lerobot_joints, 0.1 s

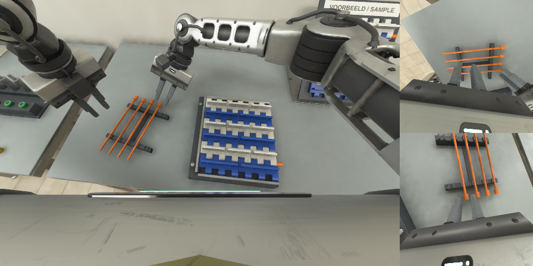R joints 78 1 -96 59 -61 68 62, 427 123 38, -36 47 -80, 31 87 38, 21. L joints 83 69 -82 130 -91 93 -67, 330 251 122, 0 0 -100, 78 -62 0, 21. Torso joints 436. Base. Head 0 63. Camera 103 0 429, 46 0 -89, 0 -100 0
{"right_j1.pos": 78.0, "right_j2.pos": 1.0, "right_j3.pos": -96.0, "right_j4.pos": 58.9, "right_j5.pos": -60.7, "right_j6.pos": 68.0, "right_j7.pos": 61.7, "right_grip.pos": 19, "left_j1.pos": 82.8, "left_j2.pos": 68.9, "left_j3.pos": -81.9, "left_j4.pos": 130.4, "left_j5.pos": -91.0, "left_j6.pos": 93.0, "left_j7.pos": -67.0, "left_grip.pos": 19, "t1.pos": 435.9, "forward.pos": 0.0, "left.pos": 0.0, "turn_left.pos": 0.0, "pan.pos": 0.0, "tilt.pos": 62.9}

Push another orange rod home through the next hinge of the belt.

{"right_j1.pos": 77.1, "right_j2.pos": 0.0, "right_j3.pos": -96.3, "right_j4.pos": 57.1, "right_j5.pos": -61.1, "right_j6.pos": 67.5, "right_j7.pos": 60.9, "right_grip.pos": 19, "left_j1.pos": 82.8, "left_j2.pos": 68.9, "left_j3.pos": -81.9, "left_j4.pos": 130.4, "left_j5.pos": -91.0, "left_j6.pos": 93.0, "left_j7.pos": -67.1, "left_grip.pos": 19, "t1.pos": 435.9, "forward.pos": 0.0, "left.pos": 0.0, "turn_left.pos": 0.0, "pan.pos": 0.1, "tilt.pos": 62.8}
